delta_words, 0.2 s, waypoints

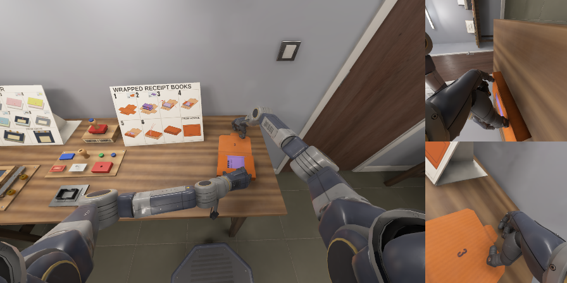R 141 646 595, -5 99 -9, -44 6 90, 28, tips 16 17 107, 16 76 107, 6 44 74, -10 40 66, -21 39 60. L 108 614 323, 9 63 77, -100 2 9, 68, tips 11 9 123, 15 -103 124, 6 -44 74, -10 -40 66, -21 -39 60. Base. Head -4 50. Camera 650, 0 77 64, 100 0 0

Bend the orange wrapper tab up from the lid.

R right 1 down 9 near 2t500500500i500500500m500500500r500500499l500500499 L left 2 down 11 tipnear 1 tipleft 1 close 15t507499500i509512504m500500500r500500500l500500500 B501501499
